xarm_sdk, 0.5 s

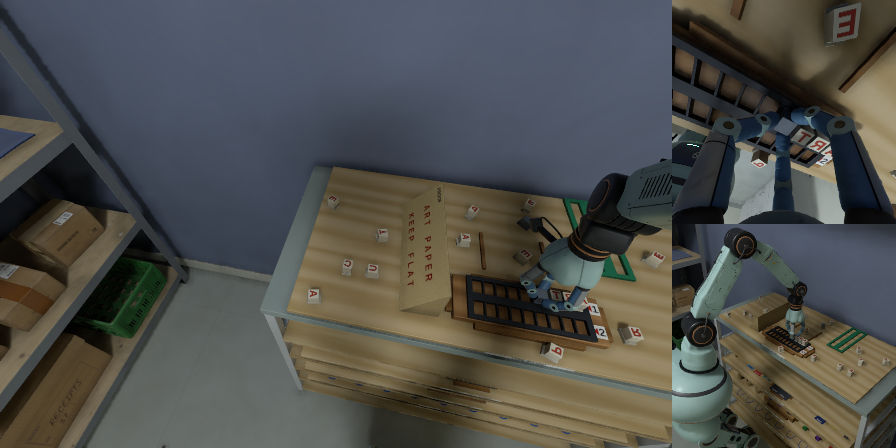R 404 -126 914, -6 -1 -100, 2 -100 1, 18, tips 0 -14 145, 17 8 146, -16 7 146. Base. Camera 48 225 1489, 61 12 -78, 20 -98 0
arm.set_servo_cartesian([404.0, -125.6, 914.3, 179.2, 3.5, 0.9])
arm.set_gripper_position(108)
arm.move_thumb(0.0, -14.5, 144.9)
arm.move_index(17.0, 8.3, 146.0)
arm.move_middle(-16.0, 7.4, 146.0)
base.move(0.0, 0.0, 0.0)

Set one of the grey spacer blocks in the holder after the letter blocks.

arm.set_servo_cartesian([404.2, -125.7, 914.3, 179.2, 3.4, 0.9])
arm.set_gripper_position(163)
arm.move_thumb(0.0, -20.1, 145.2)
arm.move_index(20.6, 10.4, 146.1)
arm.move_middle(-19.4, 9.6, 146.3)
